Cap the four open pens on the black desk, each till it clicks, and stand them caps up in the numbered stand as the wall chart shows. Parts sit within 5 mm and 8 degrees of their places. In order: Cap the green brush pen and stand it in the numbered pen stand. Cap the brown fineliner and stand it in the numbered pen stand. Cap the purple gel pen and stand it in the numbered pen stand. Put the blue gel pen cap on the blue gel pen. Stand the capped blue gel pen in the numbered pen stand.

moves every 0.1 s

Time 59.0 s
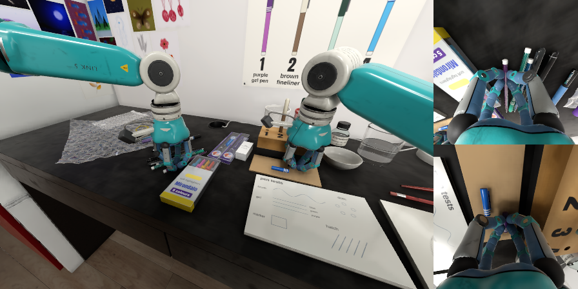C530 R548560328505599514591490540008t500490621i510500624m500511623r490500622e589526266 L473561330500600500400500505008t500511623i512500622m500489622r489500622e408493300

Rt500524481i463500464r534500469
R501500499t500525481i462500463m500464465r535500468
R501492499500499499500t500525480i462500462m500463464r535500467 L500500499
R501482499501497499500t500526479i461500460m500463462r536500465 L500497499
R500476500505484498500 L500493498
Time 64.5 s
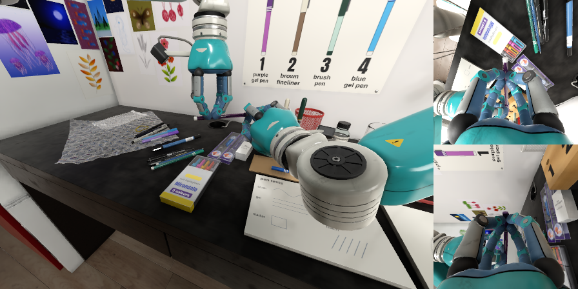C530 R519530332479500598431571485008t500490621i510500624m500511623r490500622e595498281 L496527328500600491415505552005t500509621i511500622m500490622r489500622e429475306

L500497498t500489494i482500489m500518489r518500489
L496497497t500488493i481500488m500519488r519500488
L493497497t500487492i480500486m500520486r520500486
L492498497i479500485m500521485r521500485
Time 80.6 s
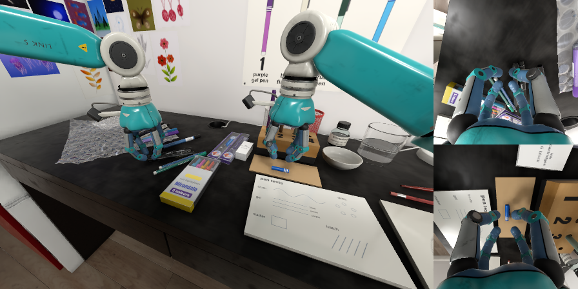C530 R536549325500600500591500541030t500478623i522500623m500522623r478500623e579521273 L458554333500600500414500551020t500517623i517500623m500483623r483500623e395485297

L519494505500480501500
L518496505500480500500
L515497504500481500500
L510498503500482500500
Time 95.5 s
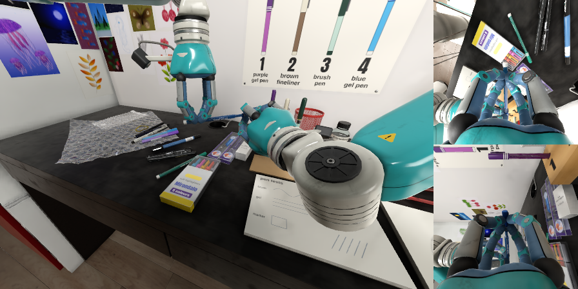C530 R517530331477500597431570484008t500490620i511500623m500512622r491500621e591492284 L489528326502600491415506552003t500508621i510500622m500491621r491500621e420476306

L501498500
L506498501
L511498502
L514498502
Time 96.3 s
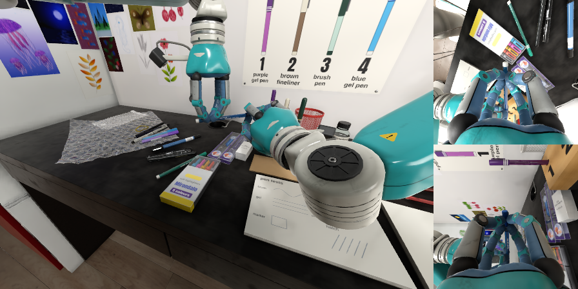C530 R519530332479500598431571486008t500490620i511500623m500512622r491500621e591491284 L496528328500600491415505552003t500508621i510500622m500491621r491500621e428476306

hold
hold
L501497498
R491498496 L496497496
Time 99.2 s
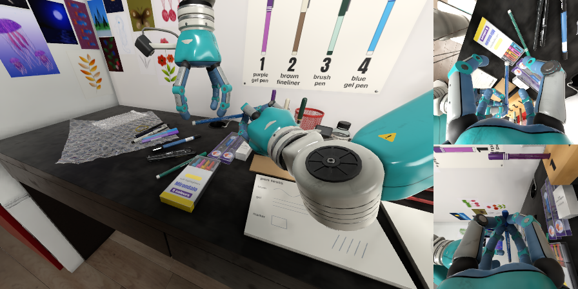C530 R517530331477500597431571484008t500490620i511500623m500512622r491500621e591492284 L492524327502600491415506552075t500545623i545500623m500456623r456500623e423474306

R516491502501501496500 L497475510504500489500
R524488504501506485500 L498484518508500480500
R528486505501510473500e504472504 L500494523511500473500
R529484505501512465500e498467506 L500499521511500474500
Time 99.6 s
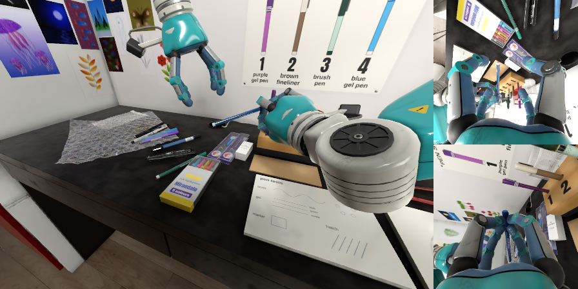C530 R527526333485503599447584489008t500490620i511500623m500512622r491500621e595484285 L492517335529596502419523554075t500545623i545500623m500456623r456500623e410475304

R530484505499513462500e496467505 L501499516508500481500
R532484505497514461500e495467504 L502498508505500490500
R531484505495513461500e493467503
R530484505492512461500
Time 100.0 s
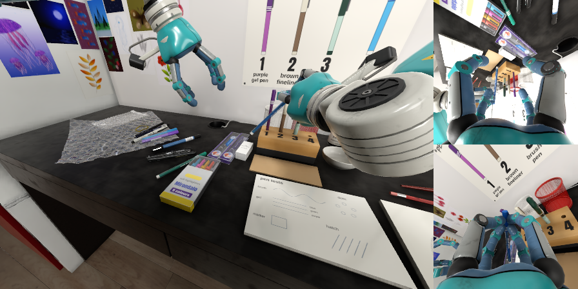C530 R542519336510509599507599490008t500490620i511500623m500512622r491500621e593469286 L492517339545589510424533556075t500545623i545500623m500456623r456500623e404480302

R531484506490511462500
R530487509489511463500
R527490512488510465500
R521497517489507472500
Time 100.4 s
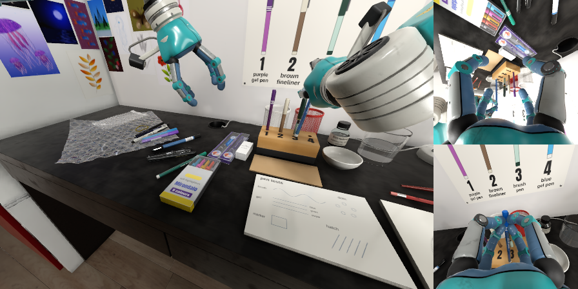C530 R555514340530514594553580471008t500491620i511500623m500512622r491500621e590456286 L492517339545589510424532556075t500545623i545500623m500456623r456500623e404480302

R515502521491505481500
R510505520495503490500
R507504516
R504503508
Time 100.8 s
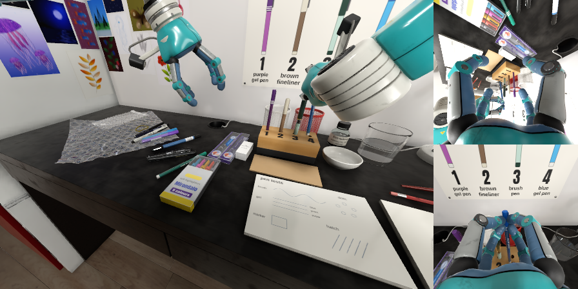C530 R559517348536515592562570464008t500491620i511500623m500512622r491500621e588455286 L492517339545589510424532556075t500545623i545500623m500456623r456500623e404480302

R501500502500500500500
hold
hold
hold
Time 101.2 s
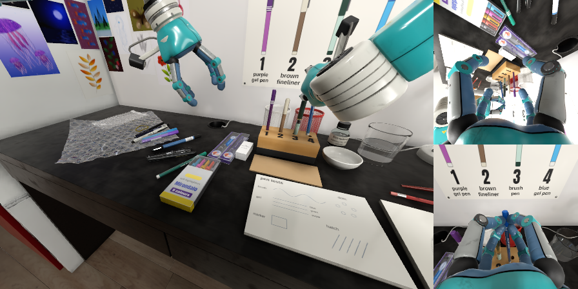C530 R559517349536516592562570464008t500491620i511500623m500512622r491500621e588456286 L492517339545589510424532556075t500545623i545500623m500456623r456500623e404480302

R510499500500501508500
R519499501500502514500
R520500504497501512500
R513500508494500508500
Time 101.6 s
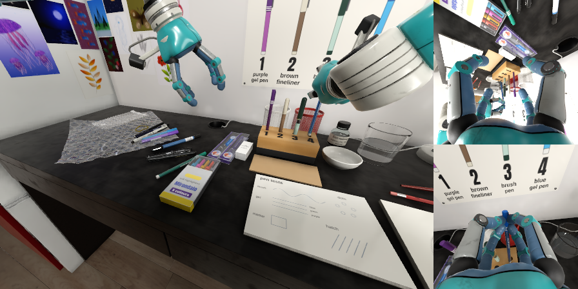C530 R566518350534524591550577461008t500491620i511500623m500512622r491500621e595455284 L492517339545589510424532556075t500545623i545500623m500456623r456500623e404480302

R508500509494500505500
R507500507495500503500
R505502504496500502500
R503502502e500500500
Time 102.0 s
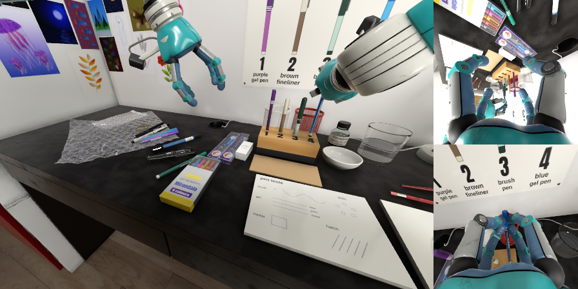C530 R568519353533532589546577455008t500491620i511500623m500512622r491500621e599453282 L492517339545589510424532556075t500545623i545500623m500456623r456500623e404480302

R502504501e499502501
R501504502e497503502
R502504503
R502501503
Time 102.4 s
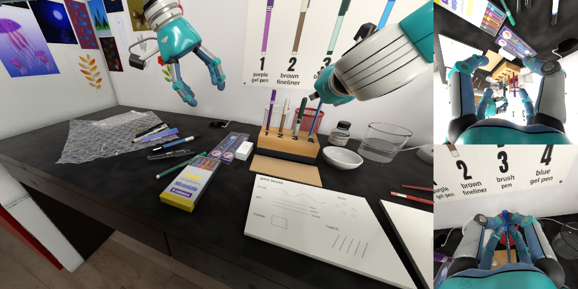C530 R569521355533532589547576455008t500490620i511500623m500512622r491500621e598454282 L492517339545589510424532556075t500545623i545500623m500456623r456500623e404480302

R499500498504500498500
R495500491509500495500
R491501485513500492500
R489501482515500490500
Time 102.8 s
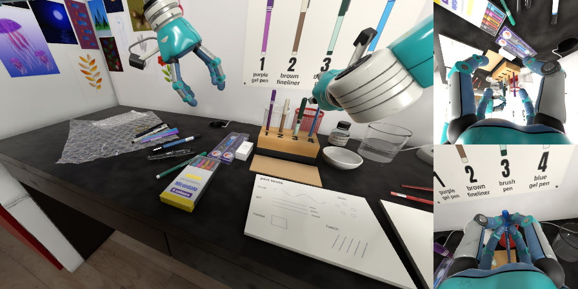C530 R567522351535517592553578466008t500490620i511500623m500512622r491500621e595458284 L492517339545589510424532556075t500545623i545500623m500456623r456500623e404480302

R488503481515500490500
R489503482515500491500
R492501488510501494500
hold
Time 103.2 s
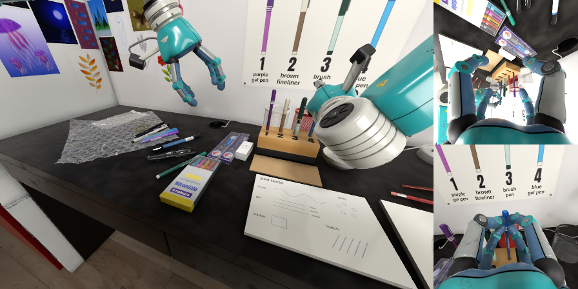C530 R563522345536498593561576478008t500491620i511500623m500512622r491500621e588466288 L492517339545589510424532556075t500545623i545500623m500456623r456500623e404480302

hold
hold
R499506497504500498500
R498512496507499497500
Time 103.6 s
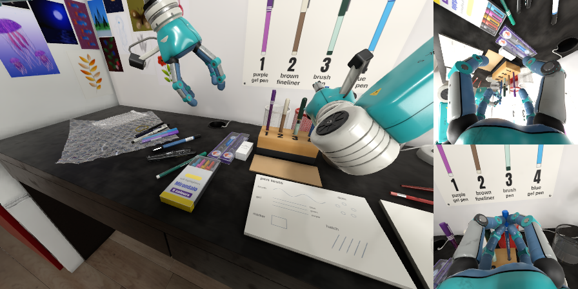C530 R563524344536494593562576481008t500491620i511500623m500512622r491500621e587468288 L492517339545589510424532556075t500545623i545500623m500456623r456500623e404480302

R499515496506500498500
R500512498504500499500
R500507499
hold
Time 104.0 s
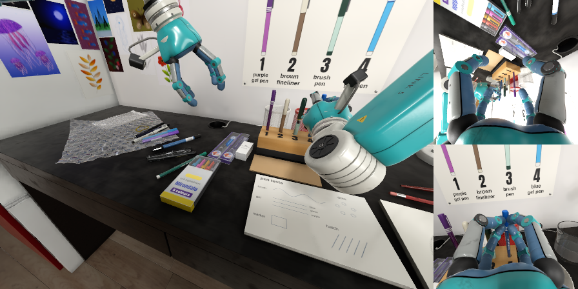C530 R562528344536488593563576485008t500490620i511500623m500512622r491500621e585474289 L492517339545589510424532556075t500545623i545500623m500456623r456500623e404480302

hold
hold
Re512512496 L500499500
Re523523492
Re527529489
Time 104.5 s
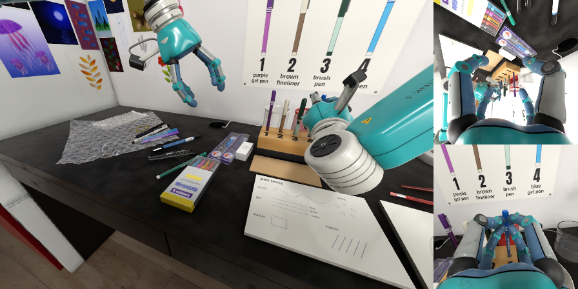C530 R562528344536488593563576485008t500490620i511500623m500512622r491500621e589478287 L492517339545589510424532556075t500545623i545500623m500456623r456500623e404480302

R501504499e525531487
Re523532485
Re522533483
Re520535481
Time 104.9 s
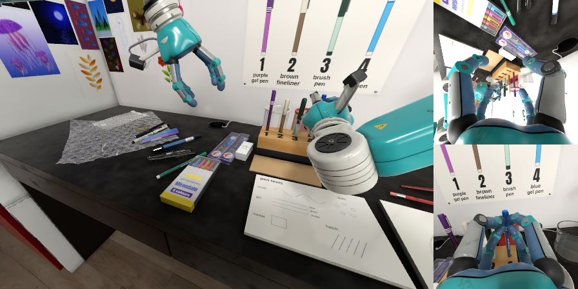C530 R562528344536488593563576485008t500490620i511500623m500512622r491500621e600490281 L492517339545589510424532556075t500545623i545500623m500456623r456500623e404480302

R501504499499500499500e517536479
Re514536478
R502505499e511536477
Re508536476
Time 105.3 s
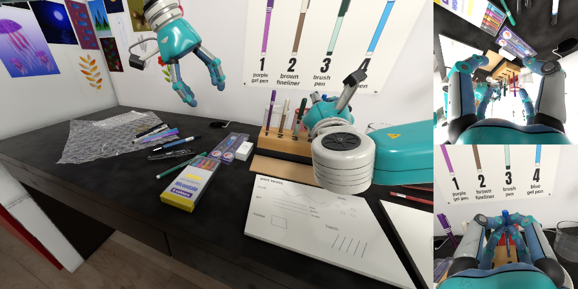C530 R562528344536488593563576485008t500490620i511500623m500512622r491500621e606505273 L492517339545589510424532556075t500545623i545500623m500456623r456500623e404480302

Re504536475
Re501537474
Re497537472
Re494536471
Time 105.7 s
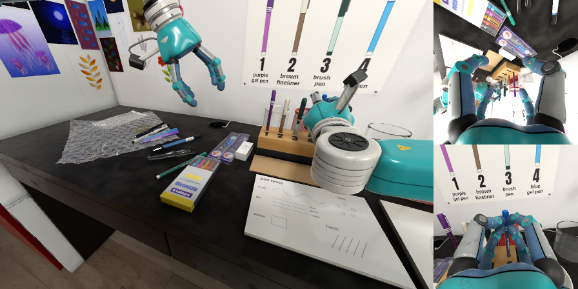C530 R562528344536488593563576485008t500490620i511500623m500512622r491500621e606519263 L492517339545589510424532556075t500545623i545500623m500456623r456500623e404480302

Re490535471
R501505499t500514491i475500482m500475483r522500484e490528477
Rt500499500i499500500m500499500r501500500e494515487
Rt500498500i501500500m500501500r499500500
